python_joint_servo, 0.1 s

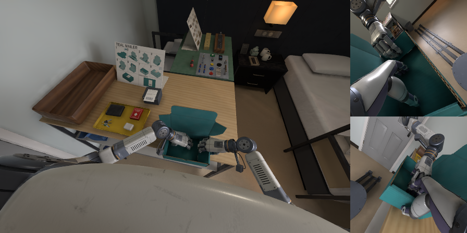R joints -6 30 -20 107 71 -70 -71, 340 -118 923, 0 21 -98, 4 98 21, 39, tips 15 21 124, 21 75 125, 4 76 125, -12 76 122, -27 75 109. L joints 9 27 -46 104 49 -60 -50, 358 26 896, 9 -1 -100, -1 100 -1, 88, tips 15 5 125, 21 -98 125, 4 -97 125, -13 -99 122, -27 -98 106. Torso joints 905. Base. Head 11 57. Camera 113 11 1603, 53 11 -84, 20 -98 0
right.servo_j([-0.097, 0.521, -0.342, 1.868, 1.247, -1.226, -1.234])
right.gripper.move(0.039)
right.move_thumb(0.015, 0.021, 0.124)
right.move_index(0.021, 0.075, 0.125)
right.move_middle(0.004, 0.076, 0.125)
right.move_ring(-0.012, 0.076, 0.122)
right.move_little(-0.027, 0.075, 0.109)
left.servo_j([0.162, 0.465, -0.808, 1.821, 0.858, -1.054, -0.868])
left.gripper.move(0.088)
left.move_thumb(0.015, 0.005, 0.125)
left.move_index(0.021, -0.098, 0.125)
left.move_middle(0.004, -0.097, 0.125)
left.move_ring(-0.013, -0.099, 0.122)
left.move_little(-0.027, -0.098, 0.106)
torso.move(0.905)
base.move(0.000, 0.000, 0.000)
head.move(0.199, 1.001)

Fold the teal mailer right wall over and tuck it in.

right.servo_j([-0.077, 0.516, -0.356, 1.862, 1.224, -1.235, -1.211])
right.gripper.move(0.036)
right.move_thumb(0.015, 0.026, 0.124)
right.move_index(0.021, 0.074, 0.125)
right.move_middle(0.004, 0.075, 0.125)
right.move_little(-0.027, 0.074, 0.109)
left.servo_j([0.159, 0.470, -0.810, 1.763, 0.891, -1.022, -0.926])
left.gripper.move(0.090)
left.move_thumb(0.013, 0.008, 0.123)
left.move_index(0.022, -0.099, 0.125)
left.move_middle(0.004, -0.097, 0.126)
left.move_little(-0.028, -0.099, 0.106)
torso.move(0.904)
